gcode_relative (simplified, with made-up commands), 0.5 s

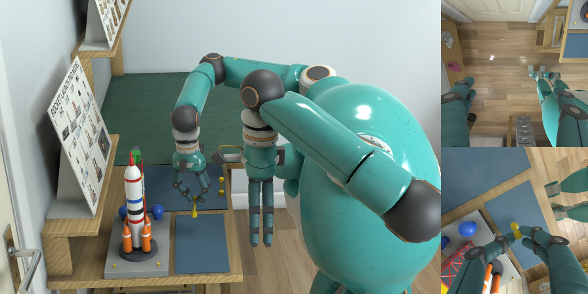R 397 -96 111, -6 0 -100, -93 35 5, 7, tips 0 -7 144, 12 16 146, -12 20 147. L 259 391 369, 0 0 -100, 0 -100 0, 126, tips 0 75 145, 12 -74 147, -12 -74 147. Base. Camera 338 1277 941, -1 -90 -44, -100 1 0

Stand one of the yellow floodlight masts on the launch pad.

T1 G91 G1 X24.4 Y136.4 Z3.6 A-0.5 B1.4 C-0.1 S0.0
